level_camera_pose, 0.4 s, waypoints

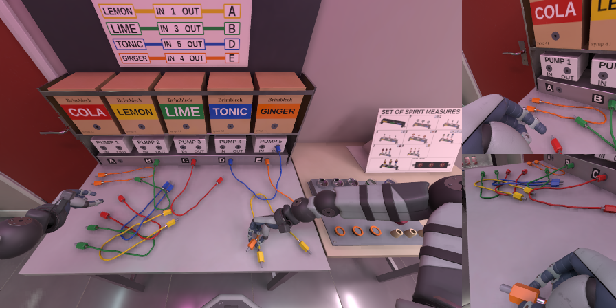R 78 609 192, -37 71 -60, -67 25 70, 5, tips 12 27 104, 14 52 105, 6 38 53, -8 36 48. L -412 459 269, 37 77 53, 82 0 -57, 18, tips 13 -18 104, 13 -60 105, 5 -37 62, -8 -34 56. Base. Head 0 45. Camera 649, 0 71 71, 100 0 0
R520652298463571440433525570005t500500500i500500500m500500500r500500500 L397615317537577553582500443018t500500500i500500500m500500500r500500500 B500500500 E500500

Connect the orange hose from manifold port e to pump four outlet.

R524629303448568449457531585000t502515495i502485495r500499500 L397615317537577553582500443017t500501500
